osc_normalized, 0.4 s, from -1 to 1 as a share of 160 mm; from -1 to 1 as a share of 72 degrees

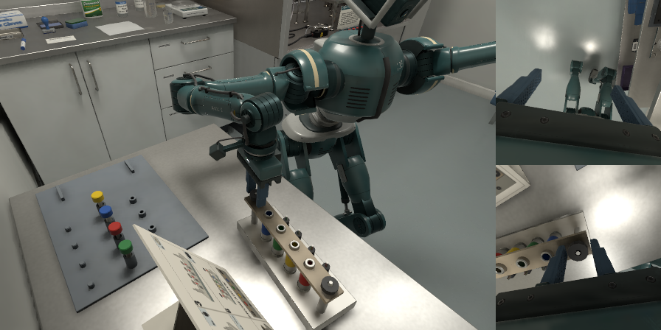R 329 -457 123, -1 0 -100, -99 -10 1, 38. L 377 177 289, 0 0 -100, 0 -100 0, 110. Base. Camera 775 -654 606, -72 28 -63, 35 94 3

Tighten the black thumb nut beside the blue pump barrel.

[-0.001, 0.000, 0.002, 0.003, 0.000, 0.634, 0.32, 0.000, 0.000, 0.000, 0.000, 0.000, 0.000, -1.00, 0.000, 0.000, 0.000]
